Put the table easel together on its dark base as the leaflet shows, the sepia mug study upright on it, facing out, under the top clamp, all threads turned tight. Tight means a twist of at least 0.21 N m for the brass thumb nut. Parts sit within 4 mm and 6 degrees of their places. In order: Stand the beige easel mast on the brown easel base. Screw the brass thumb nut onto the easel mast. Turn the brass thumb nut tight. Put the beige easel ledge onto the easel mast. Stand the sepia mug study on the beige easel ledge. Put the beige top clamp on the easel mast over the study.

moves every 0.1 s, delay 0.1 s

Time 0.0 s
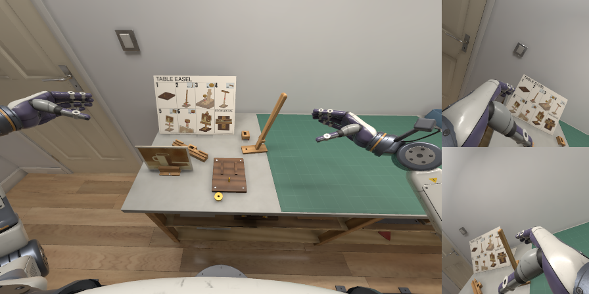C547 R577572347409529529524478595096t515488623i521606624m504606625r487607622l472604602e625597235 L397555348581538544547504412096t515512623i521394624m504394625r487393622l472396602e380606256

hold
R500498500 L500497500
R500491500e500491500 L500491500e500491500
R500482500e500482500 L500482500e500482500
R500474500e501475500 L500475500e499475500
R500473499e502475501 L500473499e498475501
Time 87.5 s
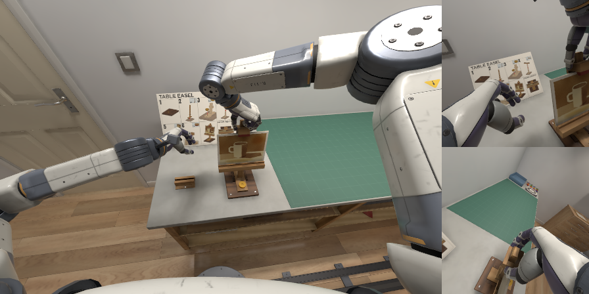C547 R519584359499599513599499511041t515516625i524572626m506572625r490543556l478542551e562515311 L469599348548584526508525404027t515474624i524432625m506432625r490460567l479461560e371574278

R500479500t500490500i500512500m500512500r500498504l500499504
R501471499t500494500m500510500r500499504l500499503
R504467498r500498507l501498505
R515466495l500500503
R526468492r500500503l500500503e521475481
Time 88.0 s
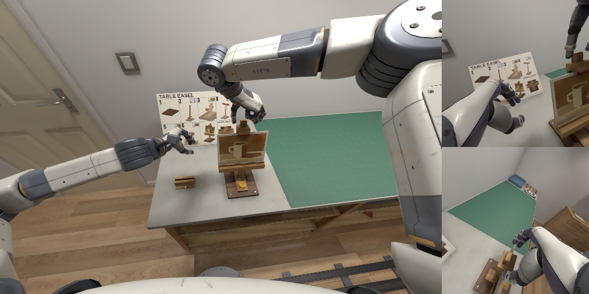C547 R519574359499599512599499511061t515508625i524585626m506585625r490541561l478540554e563510309 L469599348548584526508525404027t515474624i524432625m506432625r490460567l479461560e371574278

R526475491t500501500r500500502l500500502e518472478
R519482492r500500502e510476481
R509490496l500500501e504486489
Rr500500501l500500501
R500500501
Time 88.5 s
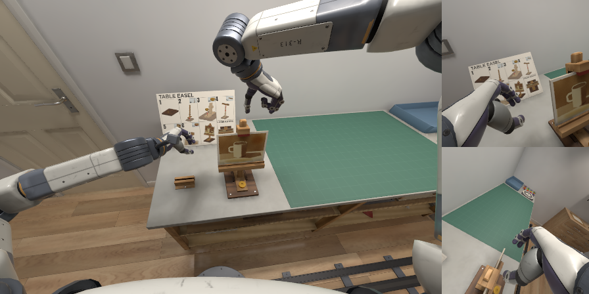C547 R529562355499599513599500511061t515509625i524585626m506585625r490541565l478540558e570499301 L469598348548584526508525404027t515474624i524432625m506432625r490460567l479461560e371574278

hold
Rl501499501
hold
hold
hold
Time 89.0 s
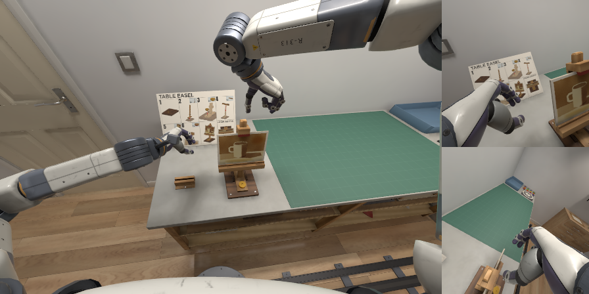C547 R529562355499599512599499511061t515509625i524585626m506585625r490541566l479539559e570499300 L469598348548584526508525404027t515474624i524432625m506432625r490460567l479461560e371574278

hold
hold
hold
hold
hold
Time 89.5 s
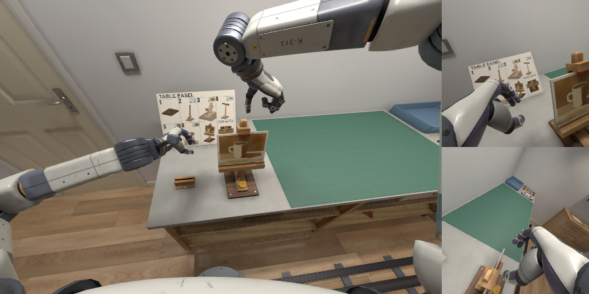C547 R529562355499599512599499511061t515509625i524585626m506585625r490541566l479539560e570499300 L469599348548584526508525404027t515474624i524432625m506432625r490460567l479461560e371574278

hold
hold
hold
hold
hold
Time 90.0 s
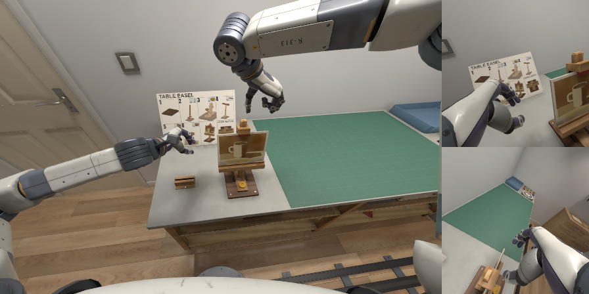C547 R529562355499599512599499511061t515509625i524585626m506585625r490541566l479539560e570499300 L469599347548584526508525404027t515474624i524432625m506432625r490460567l479461560e371574278

done
